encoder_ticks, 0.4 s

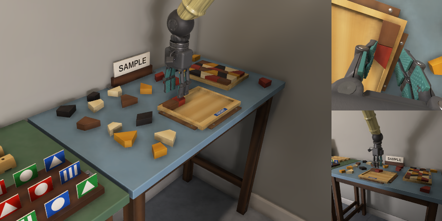R joints 146 3 -15 109 10 -38 -89, 695 -371 65, 0 0 -100, 92 -39 0, 48. Torso joints 476. Camera 440 600 530, 25 -84 -48, -95 -31 4
3705,2078,1878,3283,2163,1619,1038,48,476

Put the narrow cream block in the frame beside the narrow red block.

3637,2071,1884,3124,2170,1523,1057,48,476
